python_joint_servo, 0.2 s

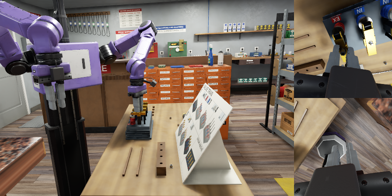R joints 139 21 25 80 -10 -82 39, 579 -246 309, 0 0 -100, 8 -100 0, 18. L joints 128 39 38 118 -55 -66 -86, 434 182 163, 0 0 -100, -26 96 0, 17. Torso joints 827. Base. Camera 1235 -447 474, -74 63 -25, 66 75 -5
right.servo_j([2.425, 0.373, 0.432, 1.392, -0.181, -1.439, 0.678])
right.gripper.move(0.018)
left.servo_j([2.241, 0.682, 0.666, 2.068, -0.960, -1.144, -1.505])
left.gripper.move(0.017)
torso.move(0.827)
base.move(0.000, 0.000, 0.000)

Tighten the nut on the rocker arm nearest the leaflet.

left.servo_j([2.321, 0.592, 0.569, 2.067, -0.895, -1.036, -0.971])
